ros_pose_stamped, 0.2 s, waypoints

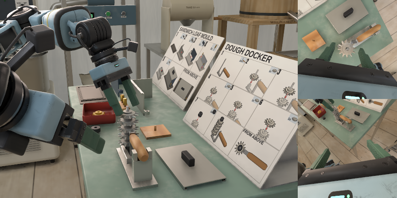R 466 -84 235, 26 71 -65, 92 -38 -5, 110. L 538 288 141, 39 -22 -89, -48 -87 0, 69. Camera 589 -498 434, 1 94 -33, 100 -1 -1
right_pose: {position: {x: 0.4665, y: -0.0845, z: 0.2351}, orientation: {x: -0.760, y: -0.498, z: -0.334, w: 0.249}}
right_gripper: {position: 0.1100}
left_pose: {position: {x: 0.5382, y: 0.2883, z: 0.1414}, orientation: {x: 0.942, y: -0.243, z: 0.225, w: 0.060}}
left_gripper: {position: 0.0694}

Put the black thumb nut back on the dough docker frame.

right_pose: {position: {x: 0.4665, y: -0.0846, z: 0.2352}, orientation: {x: -0.760, y: -0.498, z: -0.334, w: 0.249}}
left_pose: {position: {x: 0.5284, y: 0.3084, z: 0.1514}, orientation: {x: 0.958, y: -0.198, z: 0.201, w: 0.056}}
